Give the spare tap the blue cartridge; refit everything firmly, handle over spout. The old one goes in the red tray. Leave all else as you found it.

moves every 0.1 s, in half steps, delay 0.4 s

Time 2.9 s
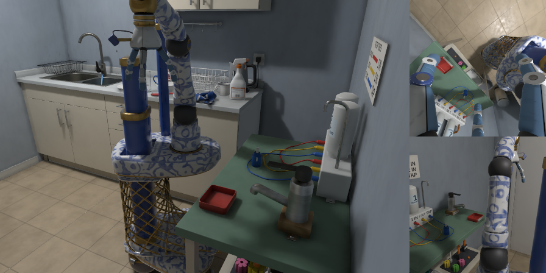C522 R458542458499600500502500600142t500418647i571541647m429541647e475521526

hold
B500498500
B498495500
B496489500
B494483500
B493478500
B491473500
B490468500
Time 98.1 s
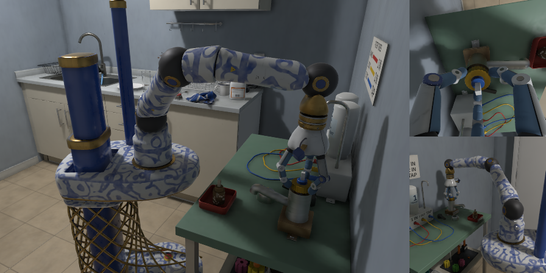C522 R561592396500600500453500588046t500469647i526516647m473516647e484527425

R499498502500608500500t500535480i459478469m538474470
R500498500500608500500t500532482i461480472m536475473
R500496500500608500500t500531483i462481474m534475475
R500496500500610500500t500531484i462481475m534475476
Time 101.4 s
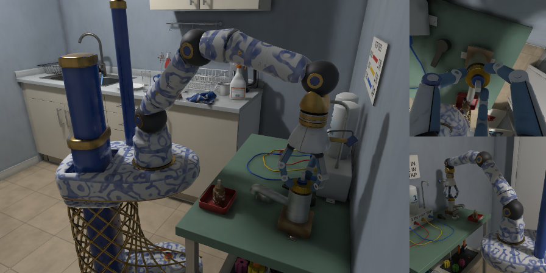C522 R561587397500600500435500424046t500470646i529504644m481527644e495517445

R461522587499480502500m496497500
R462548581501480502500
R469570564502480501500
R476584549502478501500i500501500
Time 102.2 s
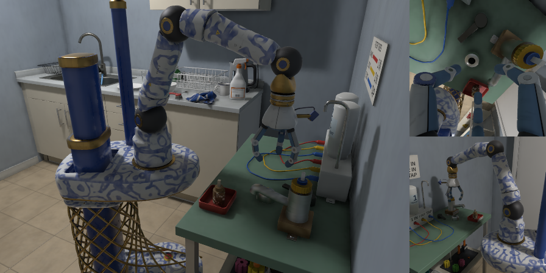C522 R549591423500600500461500408070t500457647i538521646m463522646e480503461

R500532500501488498500
R500510500
R500500500500500500500
hold
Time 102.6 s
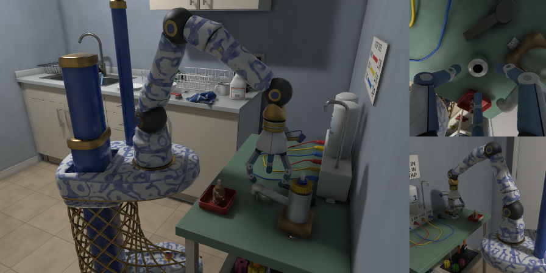C522 R547609426500600500475500403071t500457647i537522646m463522646e484505458

hold
R501520498
R501542498t500503500i498499500m502498500
R502550499t500505500i496498500m504497500
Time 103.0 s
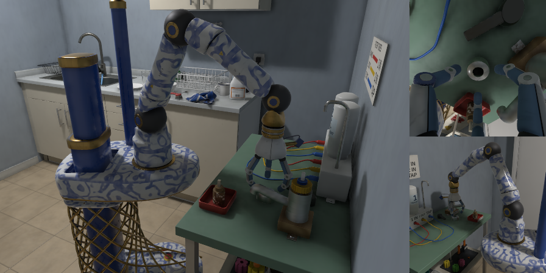C522 R547610426500600500477500403071t500457647i537522646m463522646e484505457

R500544500t500505500e514514479
R500526500t500505500i496498500m504498500
Rt500505500i496498500m504498500
Rt500505500i496498500m504498500
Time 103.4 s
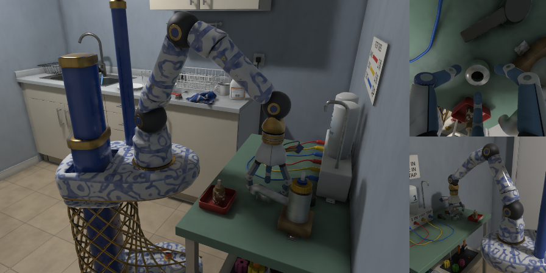C522 R548617426500600500477500403067t500459647i536521646m464521646e487507455

Rt500505500i496497500m504498500
Rt500505500i496497500m504498500
R500500500t500499500i496497500m499500500
Rt500510497i488493496m512492496
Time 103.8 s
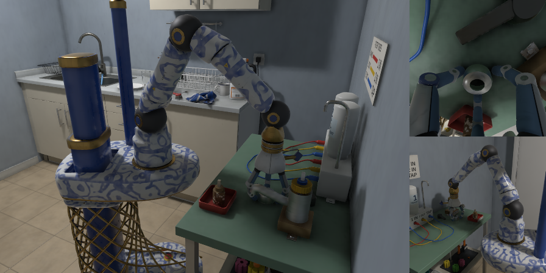C522 R548621426500600500477500403056t500466647i532519646m469518646e488508453

Rt500528487i467481481m534480481
Rt500543474i453473462m549472461
Rt500545470i451472455m551470454
R500496500i451472456
R500484500500494500500t500543472
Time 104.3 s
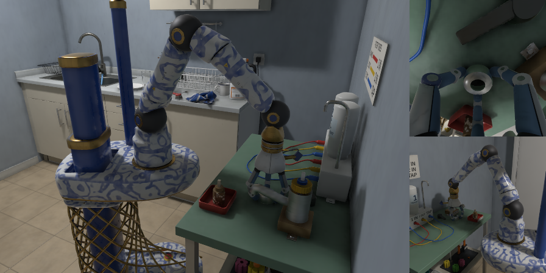C522 R548621426500600500477500403049t500468646i528516646m471517646e488508453

R500470500500486500500
R501454498500478500500
R501440496500470500500
R502428492500466500500
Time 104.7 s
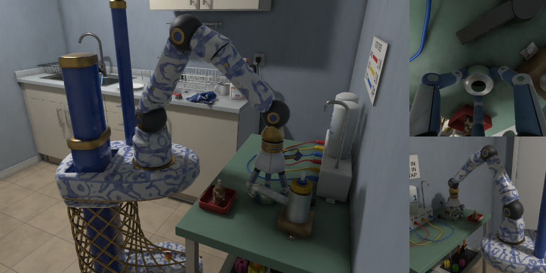C522 R548619426500600500478500402047t500471645i527517645m472519646e488508454

R506422487500464500500
R510422478500464500500
R515426471502464501500
R517430461500464500500
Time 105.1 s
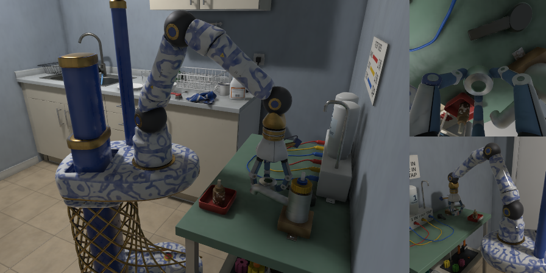C522 R548607425500600500499500400047t500471645i527517645m472519646e483505456

R521436454500464500500
R523442448500464500500
R527446443500464500500
R527448441500464500500t500542473m549467454
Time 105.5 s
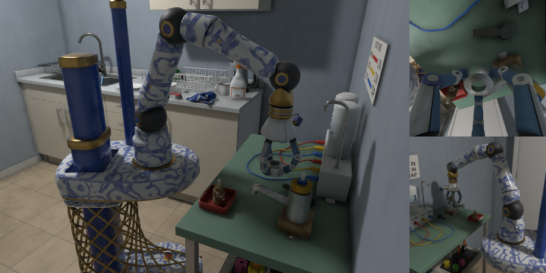C522 R551591419501600500525500403047t500471645i527517645m472519646e481504456

R528454439500464500500
R527478441500466500500
R526502447498466499500
R518516468498468499500e518530468
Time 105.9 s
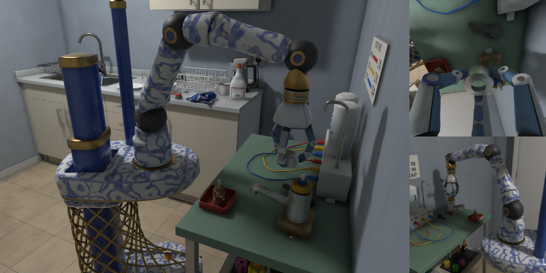C522 R556579407500600500550500414047t500471645i527517645m471518646e485509449

R508520488498472499500
R501514498500484500500
R500506500500494500500
R500500500
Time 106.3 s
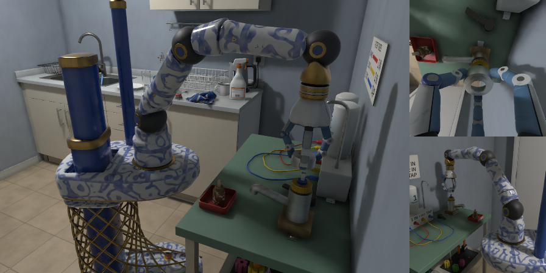C522 R561577397500600500570500429047t500470645i526517645m471518646e491517441

hold
hold
hold
R501512502
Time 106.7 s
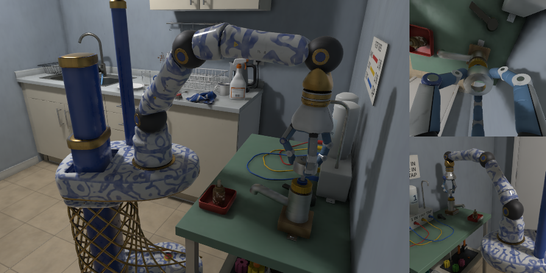C522 R561579397500600500576500434047t500470645i526517645m471518646e491518440

R501524502
R501540502
R500548500
R500548500
R500540500
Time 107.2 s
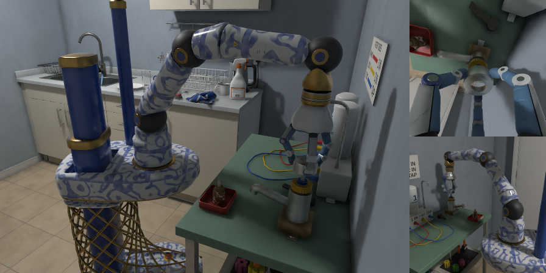C522 R561581397500600500575500434047t500470645i526517645m471518646e491518440

R500526500
R500508500
hold
hold
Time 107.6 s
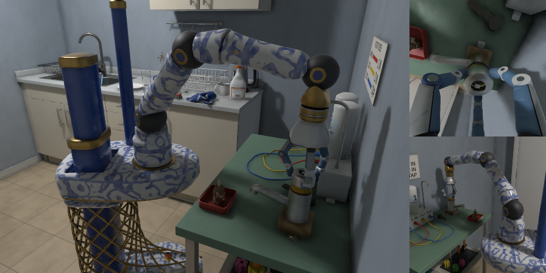C522 R561590397500600500575500434047t500470645i526517645m470517646e491518439

R500506500
R500514500
R500518500
R500522500
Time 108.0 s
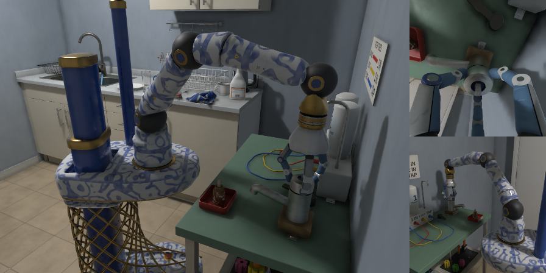C522 R561592397500600500575500434047t500470645i526517645m470517646e491518439

R501528498
R501534498t500543472m551470456
hold
hold
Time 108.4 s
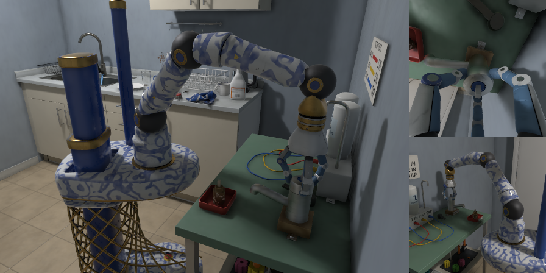C522 R561594397501600499575499434047t500470645i526517645m470517645e491518439

R501530498
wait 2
R501514498t500539477i457473465m548472463
R501500498t500534482i462475473m543475471
R501500498t500529487i467479480m538478478
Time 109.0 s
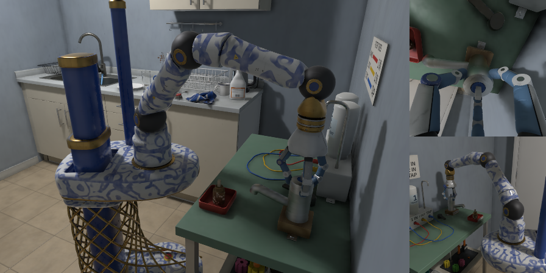C522 R561594397501600499575499434047t500470644i525517644m470518645e491518439

R500500500t500524491i473483486m531482485
R500496500t500518494i480488492m524486491
R500492500t500512497i488492496m516491495
Rt500506499i495497499m508496498
Rt500503500i499499500m504498499
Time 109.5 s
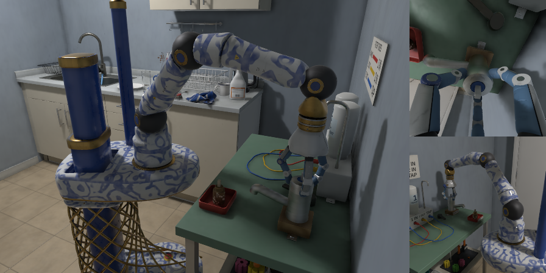C522 R561594397500600500575500434048t500469645i526516645m470517646e491519439

Rm504498499
hold
Rt500503499i498499499m503498499
Rt500501500i499500500m501499500
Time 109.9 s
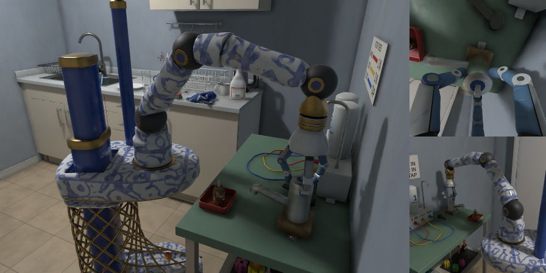C522 R561593397500600500575500434051t500468647i527517646m469518647e491518439

R500496500t500499500i501500500m499500500
R500480500500492500500t500499500i501500500
R501462502500484500500t500499500i501501500m499501500
R507450512500474500500i501501500
R518450526500466500500t500498500
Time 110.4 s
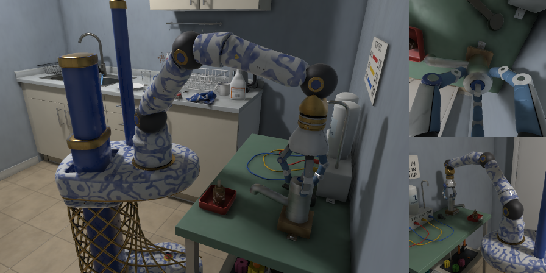C522 R561593397500600500575500434053t500467647i528518647m468518647e491518439

R530476542500464500500i501500500m501499500
R537508552500464500500m502499500
R540530557499464502500
R540538555500464500500i501500500e520512502
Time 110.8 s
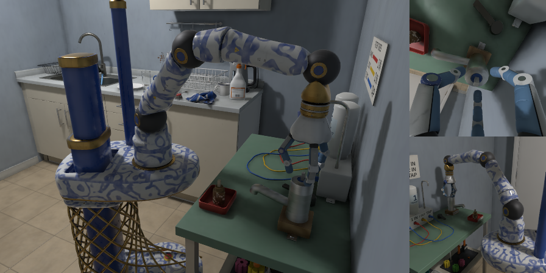C522 R563583400500600500586500449056t500465647i529518647m467519647e492517440

R538546550500464500500
R531552544500464500500
R526558539501464498500
R520564531501464498500
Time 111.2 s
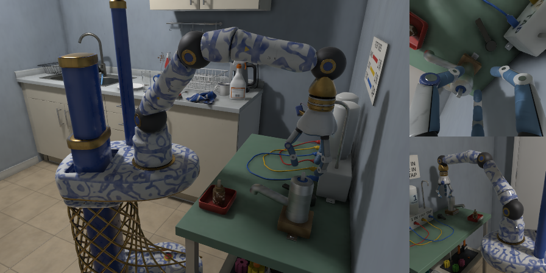C522 R571588411500600500596500473056t500464647i530518647m469518647e496519442

R513562518500466500500
R509556511500468500500
R505540505501470498500
R499524502501474498500
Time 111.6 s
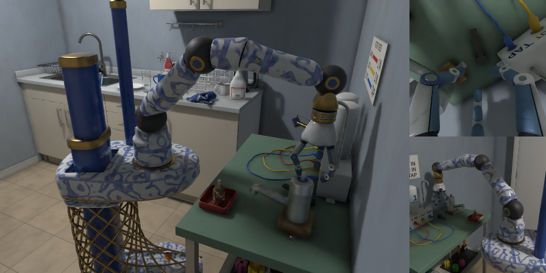C522 R577600419500600500600500500056t500464647i531518647m469518647e500522442

R498510499500484500500
hold
hold
hold
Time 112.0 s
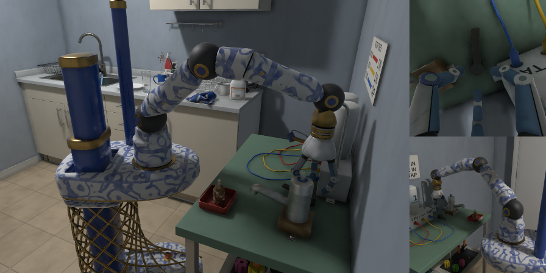C522 R578609421500600500598500522056t500464647i531518647m469518647e502525440

R498522501500504500500
R496544501500506500500t500504500i498498500m503498500
R498552501t500506500i496497500m505497500
R498544499t500507500
R500526500t500507499i496498500m505497500
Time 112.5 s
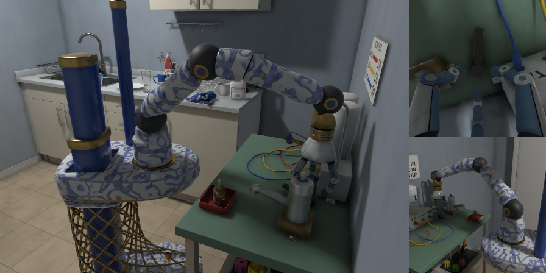C522 R578610421500600500597500524056t500464647i531518647m469518647e502526439

R500510500t500507499i496498500m505497500
Rt500506500i496498500m505497500
Rt500505500i496498500m505497500
Rt500499500i496497500m500500499
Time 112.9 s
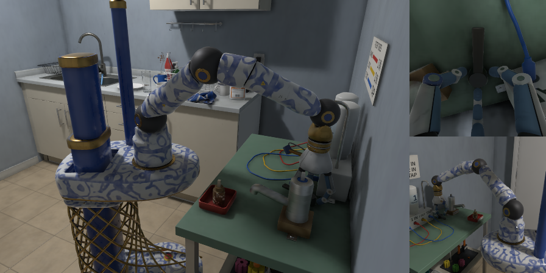C522 R578620421500600500597500522045t500470647i527516647m473515647e503528438

R500498500500502500500t500509496i489493495m513492494
Rt500527485i468481479m534480477
Rt500535479i461478469m541477468
Ri462479471
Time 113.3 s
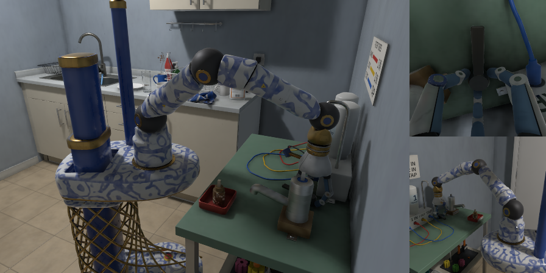C522 R578620421500600500597500522037t500476647i524514647m477514648e503528438

Rm539477469
R500498500t500532481
R500484500500498500500e493498496
R500464500500496500500
